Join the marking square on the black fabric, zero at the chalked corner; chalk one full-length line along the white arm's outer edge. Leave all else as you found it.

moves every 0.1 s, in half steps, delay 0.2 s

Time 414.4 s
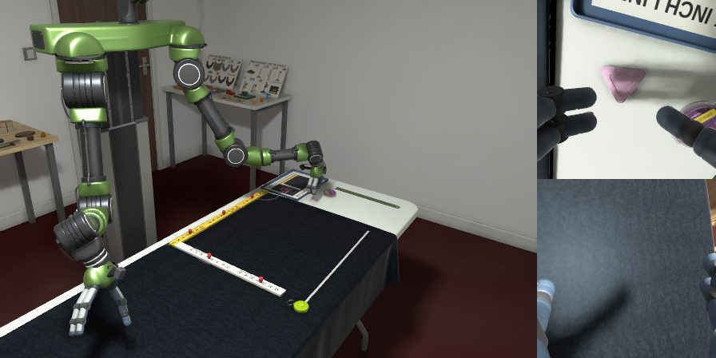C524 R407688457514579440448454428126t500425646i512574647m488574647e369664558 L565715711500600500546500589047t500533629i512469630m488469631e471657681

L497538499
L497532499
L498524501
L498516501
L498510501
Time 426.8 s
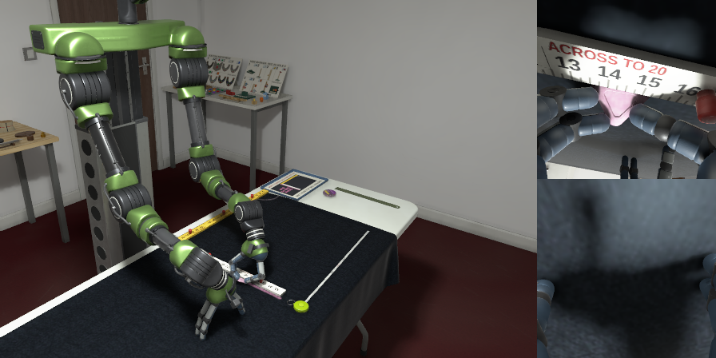C524 R474720498500600500425500434126t500425645i512574647m488574647e401651547 L487722546468586461586509450019t500511630i512470631m488480631e444663649

hold
hold
Rt500500501 L499500503
L494500505
L484502512
L471502523501502502500
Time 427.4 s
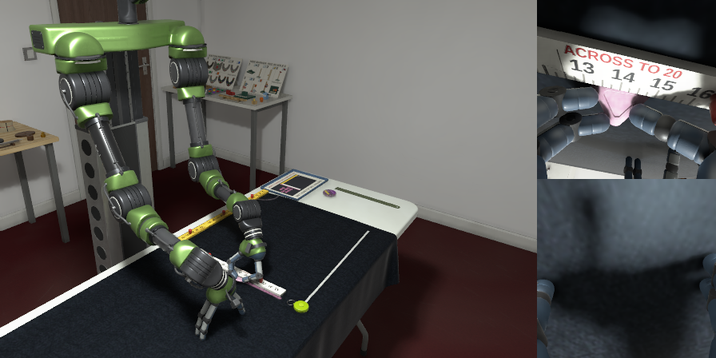C524 R474720498500600500425500434126t500425646i512574647m488574647e401651547 L485722547468586461586510450019t500511629i512470631m488480631e442664651

Rt500500499 L456502534
L446502541
L441502544
L439502544500500500500
L437502545
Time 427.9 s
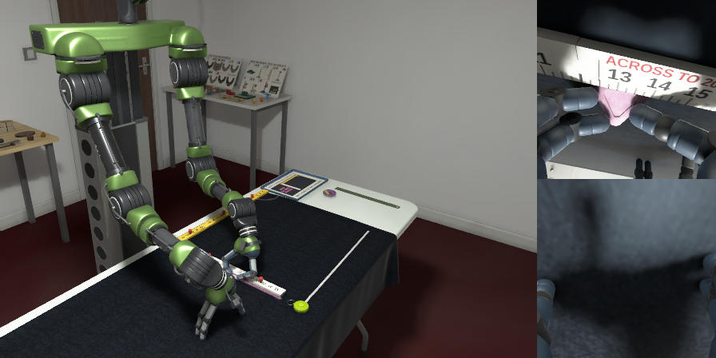C524 R474720498500600500425500434126t500425646i512574646m488574646e401651547 L480722551467586461586510449019t500511629i512470631m488480631e439665656

Rm500498501 L437502545
L437502545
L437502545
L437502545
L438502547
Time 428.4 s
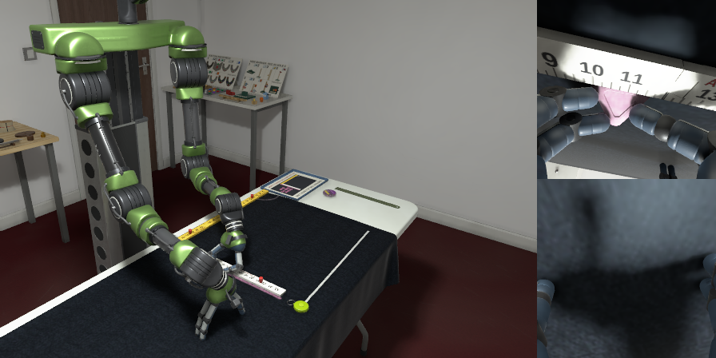C524 R474720498500600500425500434126t500425645i512574646m488574647e401651547 L467722560467586461586510449019t500511629i512470631m488480631e431667667

L438502547
L443502543
L451502537
L464502526
hold
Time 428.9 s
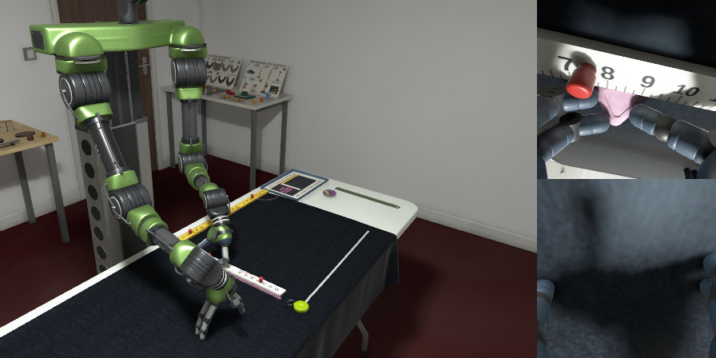C524 R474720498500600500425500434126t500425645i512574646m488574647e401651546 L454722569467586461586510449019t500511629i512470631m488480631e425668681

hold
hold
hold
hold
hold
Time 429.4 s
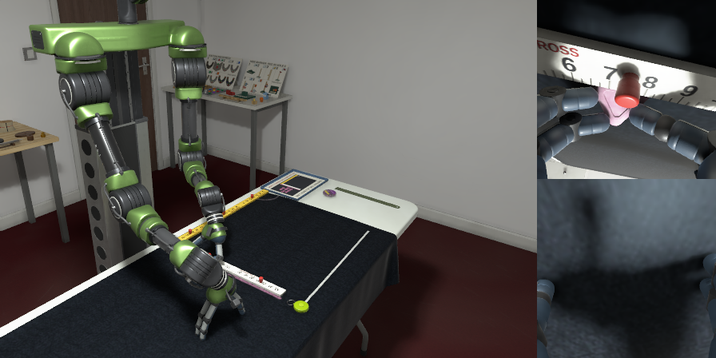C524 R474720498500600500425500434126t500425645i512574646m488574647e401651546 L451722572467586461586510449019t500511629i512470631m488480632e424667683

Ri500498501 L490502507
L478502515
L462502527
L451502537
L443502543
L438502547
